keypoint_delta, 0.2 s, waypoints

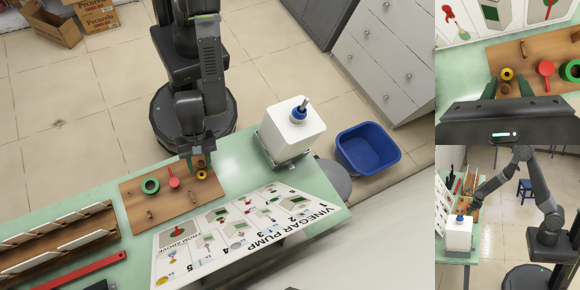R -29 733 269, 11 91 -40, -96 0 -28, 44. Camera 1546, 3 90 43, 100 -4 0

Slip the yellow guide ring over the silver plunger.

R499500500502500500503500499
